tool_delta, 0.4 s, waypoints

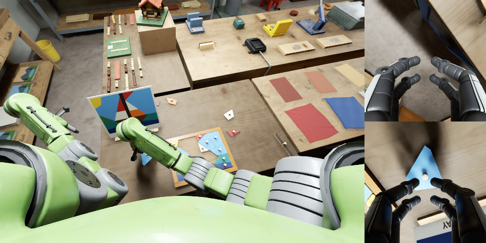R -193 720 214, 0 100 0, -99 0 15, 18, tips 18 -17 147, 18 17 147, -18 17 147, -18 -17 147. L -586 672 288, 0 100 0, 87 0 -49, 17, tips 18 17 146, 18 -16 146, -18 -16 146, -18 16 146. Base. Head 0 62. Camera 782, 0 88 47, 100 0 0

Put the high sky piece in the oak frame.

R498500526t500501500i500499500m500499500r500501500 L500500500500500500501t500500500i500500500m500501500r500500500 B500500500 E501499
